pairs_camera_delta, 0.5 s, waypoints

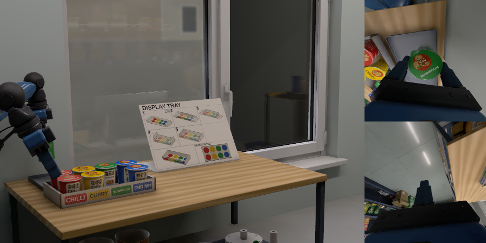R -328 132 1347, 43 86 26, -29 -14 95, 0. L -527 69 1987, 9 96 27, -26 -24 94, 78. Base. Camera 1357, -2 -99 -16

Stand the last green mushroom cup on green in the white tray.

R: position x=+0 y=+0 z=+0 rotation rx=+0.1 ry=+0.0 rz=+0.0 grip=+1 | L: position x=+71 y=-10 z=-47 rotation rx=+3.0 ry=+33.1 rz=+6.3 grip=-2 | base forward=+0 left=+0 turn_left=+0.0
